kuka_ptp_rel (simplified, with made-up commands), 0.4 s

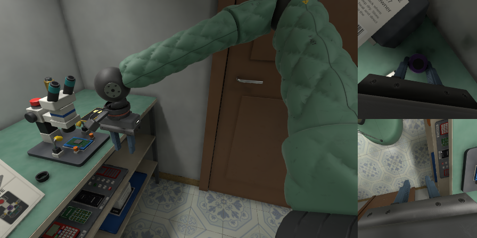R joints 131 43 -126 129 109 -68 -56, 576 -147 932, 0 1 -100, 77 64 1, 40. L joints 97 87 -97 109 -109 92 -81, 641 699 863, 8 32 -94, 98 -22 1, 43. Torso joints 510. Base. Camera 134 -47 1292, 70 -49 -52, -57 -82 1

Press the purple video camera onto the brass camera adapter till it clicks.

L: PTP_REL {A1 0.72, A2 -3.68, A3 4.24, A4 5.43, A5 3.20, A6 4.23, A7 13.05}
L: GRIP(32.6)
